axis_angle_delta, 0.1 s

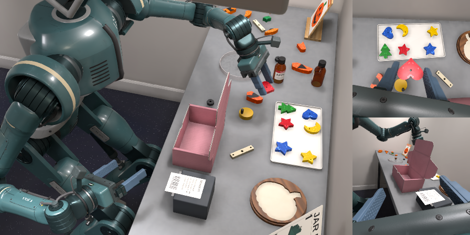R 281 -243 164, 38 92 -7, 84 -32 43, 110. L 544 204 167, 52 -4 -86, -13 -99 -4, 49. Base. Camera 662 -921 1127, -24 66 -71, 94 35 1

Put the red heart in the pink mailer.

right position: 0.0 0.0 0.0
left position: -4.8 0.2 2.7; rotation: 0.18 0.75 0.64 2.3; gripper: 4.1
base: 0.0 0.0 0.0
